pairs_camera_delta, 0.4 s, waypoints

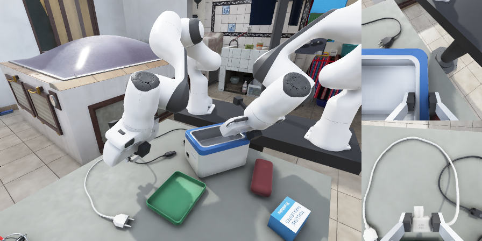R -161 113 616, -27 75 60, 55 -39 74, 29. L 218 40 687, -21 45 87, 93 -17 32, 20. Camera 475, -1 -89 -46

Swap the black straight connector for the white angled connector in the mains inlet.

R: position x=+25 y=-4 z=+6 rotation rx=+0.3 ry=+22.9 rz=+11.5 grip=-29 | L: position x=+0 y=+0 z=+0 rotation rx=+0.0 ry=+0.2 rz=+0.2 grip=-20
